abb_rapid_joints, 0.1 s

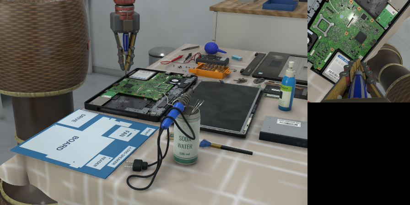R joints 28 31 24 126 16 -1 30, 349 -168 64, -1 0 -100, -96 -28 1, 11. Torso joints 258. Base. Camera 416 -1443 457, 2 92 -39, 100 -2 1
MoveAbsJ [27.7,30.8,24.0,125.9,15.7,-0.8,30.2], vmax, fine, tool0;
g_MoveTo 10.6;
Set_torso [258.2];
Set_base [0.0,0.0,0.0];

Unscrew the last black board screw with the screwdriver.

MoveAbsJ [27.6,33.7,19.7,128.4,7.8,-1.7,15.2], vmax, fine, tool0;
g_MoveTo 1.4;
Set_base [0.0,-0.1,0.0];
